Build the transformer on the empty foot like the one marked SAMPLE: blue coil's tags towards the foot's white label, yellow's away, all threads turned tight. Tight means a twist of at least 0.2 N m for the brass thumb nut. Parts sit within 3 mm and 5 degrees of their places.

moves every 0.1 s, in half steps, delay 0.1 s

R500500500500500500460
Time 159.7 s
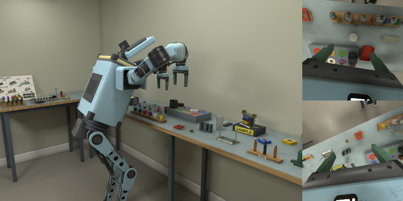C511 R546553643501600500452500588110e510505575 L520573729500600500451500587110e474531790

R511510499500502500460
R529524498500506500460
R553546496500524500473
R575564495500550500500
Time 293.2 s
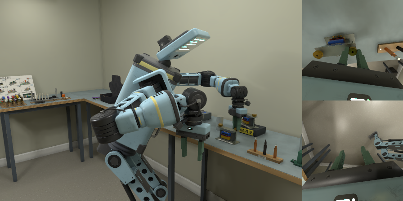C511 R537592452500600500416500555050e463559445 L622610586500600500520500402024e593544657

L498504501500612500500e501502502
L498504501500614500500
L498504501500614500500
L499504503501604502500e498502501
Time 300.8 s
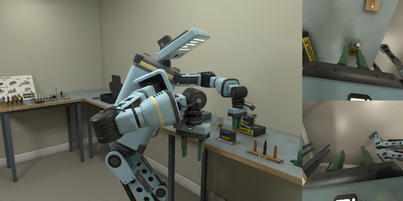C511 R537592452500600500416500555050e463559445 L622610586500600500414500449024e592546657

L500500500500482500510
L500500500500458500509
L500500500500426500500e500494500
L500500500500398500500
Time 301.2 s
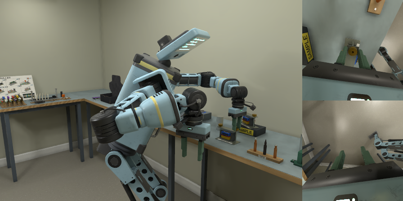C511 R537592452500600500416500555050e463559445 L622610586500600500423500437033e592546657

L500500500500386500500
L500500500500386500500e500498500
L500500500500386500500
L500500500500384500500e501494497
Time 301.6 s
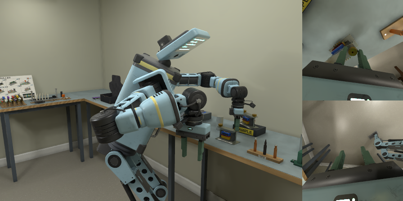C511 R537592452500600500416500555050e463559445 L622610586500600500492500400033e592546657

L500500500500384500500
L500500500500384500500
L500500500501384502500e501498497
L500500500501384502500
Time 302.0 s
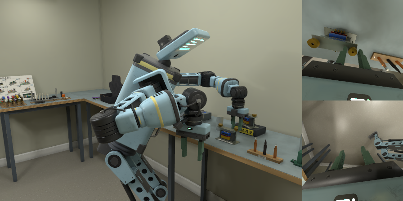C511 R537592452500600500416500555050e463559445 L622610586500600499578500437033e592545657

L500500500502384499500
L500500500502386499500e500496500
L500500500500386500500
L500500500500384500500e500496500
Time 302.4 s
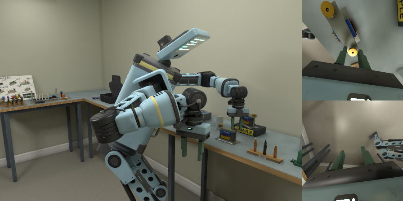C511 R537592452500600500416500555050e463559445 L622610586500600500600500508033e593545657

L500500500500384500500
L500498500500384500500
L500500500500384500500e500496500
L500500500500386500500
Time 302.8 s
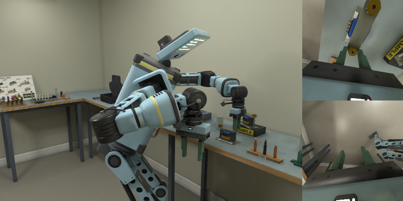C511 R537592452500600500416500555050e463559445 L622610586500600500549500587033e593544657

L500500500500386500500
L500502500500384500500e500498500
L500500500500384500500
L500500500500384500500e501494497
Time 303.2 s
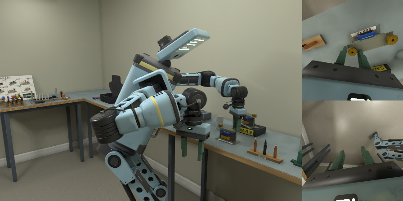C511 R537592452500600500416500555050e463559445 L622610586500600500476500597033e593544657

L500500500500384500500
L500500500500384500500
L500500500500384500500e500494500
L500500500500394500500
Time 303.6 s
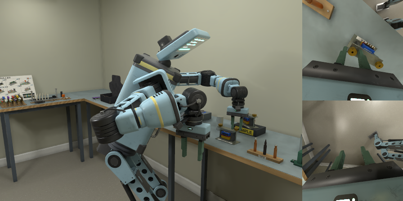C511 R537592452500600500416500555050e463559445 L622610586500600500410500544033e593544657

L500498500502434499500
L500500500502476499500
L500500500500496500500
hold
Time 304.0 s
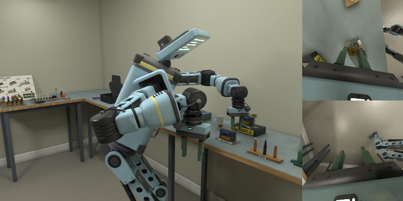C511 R537592452500600500416500555050e463559445 L622610586500600500400500494033e593543656

L500500500500506500467
L500500500500528500500
L500500500500556500500
L500500500500584500500e500500500
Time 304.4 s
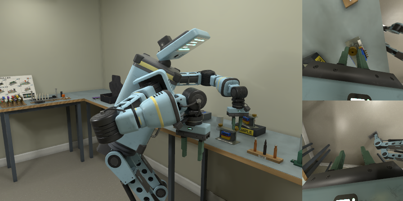C511 R537592452500600500416500555050e463559445 L622610586500600500400500503024e593543656

L500500500500604500500
L500500500500612500500e500502500
L498500501498614501500
L498500501500614500500e500500500
